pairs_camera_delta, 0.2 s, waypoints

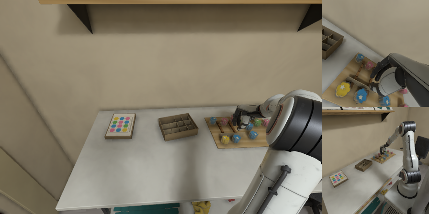R 456 109 852, 0 77 64, 2 -64 77, 12, tips 21 49 177, 34 83 178, 9 83 177, -14 57 94, -31 56 85. Base. Camera 699, 0 -80 -60

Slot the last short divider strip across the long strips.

position x=+32 y=+21 z=+8 rotation rx=-0.1 ry=-3.7 rz=-3.4 grip=-1 thumb thumb_x=+0 thumb_y=+0 thumb_z=+0 index index_x=+0 index_y=-1 index_z=+0 middle middle_x=+0 middle_y=+0 middle_z=+0 ring ring_x=+0 ring_y=+0 ring_z=-1 little little_x=+0 little_y=+0 little_z=-1 | base forward=+0 left=+0 turn_left=+0.0
